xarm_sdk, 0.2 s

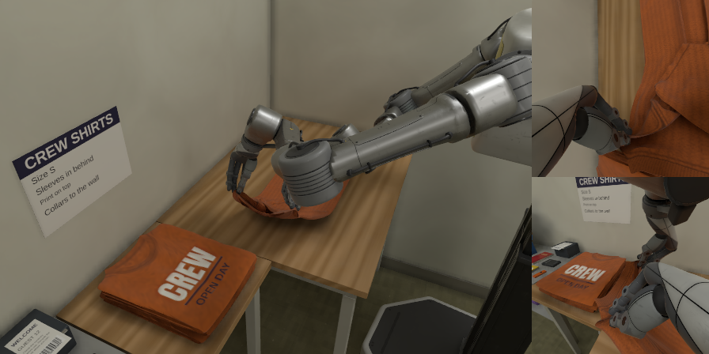R 497 283 166, -12 57 -81, 97 24 3, 0, tips 16 38 134, 25 50 134, 7 52 135, -12 51 131. L 670 305 164, -2 53 -85, -74 56 37, 0, tips 18 -45 134, 27 -55 136, 5 -53 135, -11 -51 132. Base. Camera 85 1054 854, 45 -69 -56, -84 -54 0
right.set_servo_cartesian([497.4, 282.8, 165.9, 178.1, -35.4, 104.9])
right.set_gripper_position(0)
right.move_thumb(16.4, 37.8, 134.4)
right.move_index(25.0, 49.9, 134.3)
right.move_middle(7.1, 52.3, 135.5)
right.move_ring(-11.6, 51.3, 131.4)
left.set_servo_cartesian([670.1, 304.7, 164.1, 156.4, 22.4, -136.7])
left.set_gripper_position(0)
left.move_thumb(17.6, -45.2, 134.4)
left.move_index(26.7, -55.0, 136.0)
left.move_middle(5.2, -53.4, 135.1)
left.move_ring(-11.2, -51.4, 131.7)
base.move(0.0, 0.0, 0.0)

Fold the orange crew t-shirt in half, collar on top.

right.set_servo_cartesian([494.4, 294.9, 186.6, 177.3, -39.9, 105.4])
right.set_gripper_position(2)
right.move_thumb(22.4, 81.8, 111.3)
right.move_index(17.5, 28.4, 122.6)
right.move_middle(4.6, 38.0, 127.2)
right.move_ring(-11.6, 52.1, 131.4)
left.set_servo_cartesian([676.1, 317.9, 185.5, 152.4, 25.0, -138.3])
left.move_thumb(23.9, -87.2, 109.6)
left.move_index(17.8, -28.7, 122.2)
left.move_middle(4.9, -40.2, 127.4)
left.move_ring(-11.2, -51.6, 131.8)
